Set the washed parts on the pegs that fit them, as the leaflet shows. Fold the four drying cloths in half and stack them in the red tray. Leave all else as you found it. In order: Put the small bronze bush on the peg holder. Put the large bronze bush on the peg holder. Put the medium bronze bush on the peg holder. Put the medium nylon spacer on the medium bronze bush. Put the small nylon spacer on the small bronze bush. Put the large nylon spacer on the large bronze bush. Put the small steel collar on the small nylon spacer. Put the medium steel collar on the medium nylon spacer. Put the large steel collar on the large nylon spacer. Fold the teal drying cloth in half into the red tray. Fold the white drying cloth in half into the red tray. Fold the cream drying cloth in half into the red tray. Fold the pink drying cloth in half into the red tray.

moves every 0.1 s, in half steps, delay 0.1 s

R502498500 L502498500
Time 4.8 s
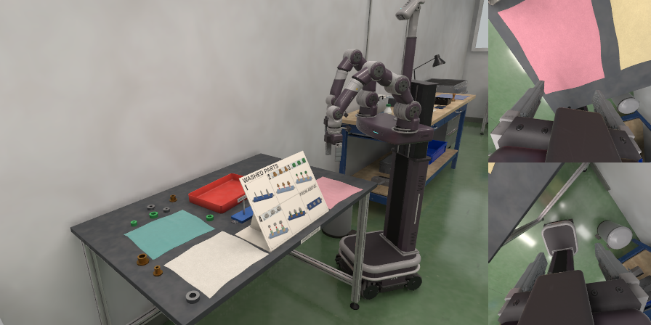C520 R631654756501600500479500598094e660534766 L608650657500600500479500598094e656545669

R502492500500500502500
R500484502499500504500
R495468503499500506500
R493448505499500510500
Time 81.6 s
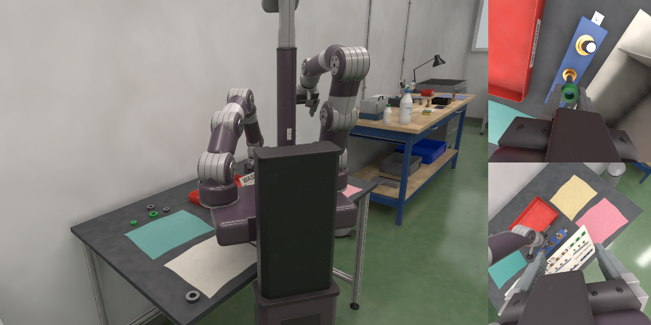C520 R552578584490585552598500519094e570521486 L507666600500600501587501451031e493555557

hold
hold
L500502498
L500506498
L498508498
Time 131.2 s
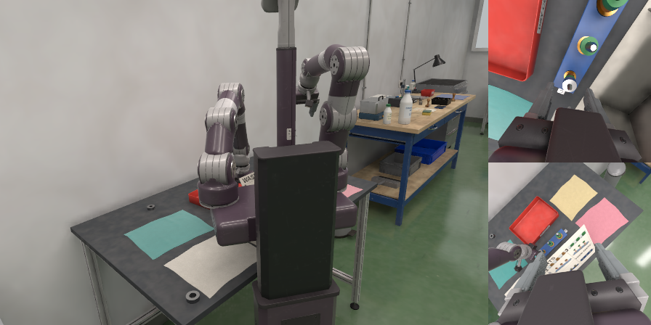C520 R552578584490585552598500519094e570521486 L492668584500600501587500451059e485549553

hold
hold
hold
L492498501500498500500
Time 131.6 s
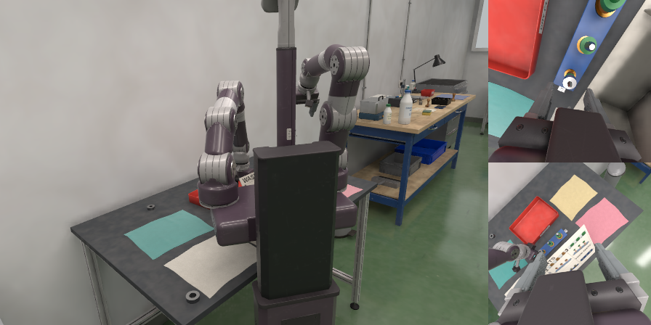C520 R552578584490585552598500519094e570521486 L492666584500600500587500451059e484548552

L479496505500494500500
L460496510502488498500
L443494514504482499500
L427494518504478499500
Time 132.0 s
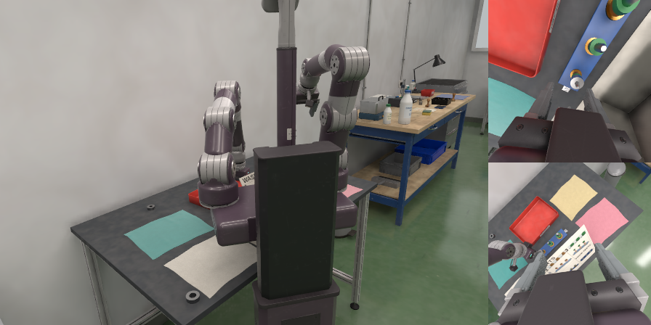C520 R552578584490585552598500519094e570521486 L486665586501600501590500456059e481548552

L416492520504476499500
L412494522504474499500
L412494522506474501500
L412496524506472501500
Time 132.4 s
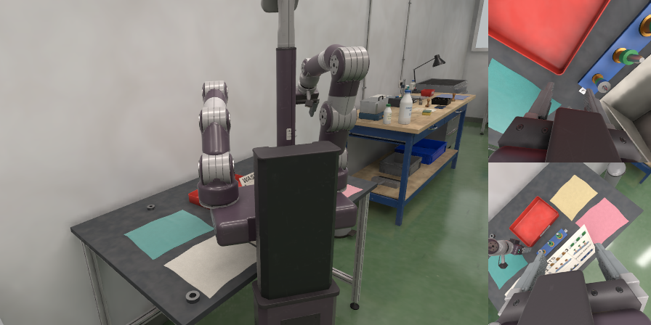C520 R552578584490585552598500519094e570521486 L469664591502600504596499473059e471547553

L412496522506472501500
L412498522504472501500
L412498522504474501500
L412500524506474501500
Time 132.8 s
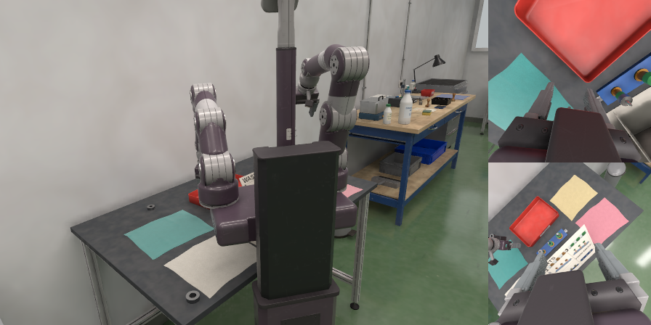C520 R552578584490585552598500519094e570521486 L451664595502600508600499492059e460549553

L412500524506474501500
L412502524506472503500
L412502524506472503500
L412504522506474503500
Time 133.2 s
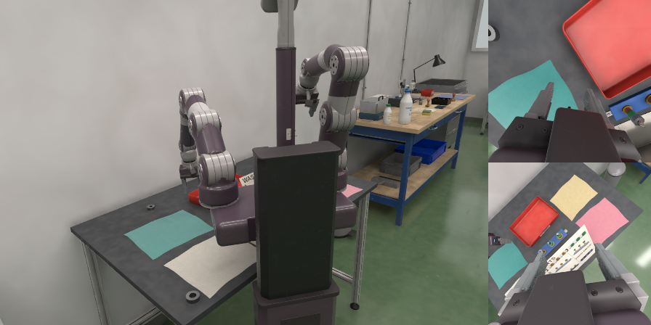C520 R552578584490585552598500519094e570521486 L432664600500599511599499512059e449553553

L412504522506474503500
L410506523506472503500
L410506523506472503500
L412508522506474503500
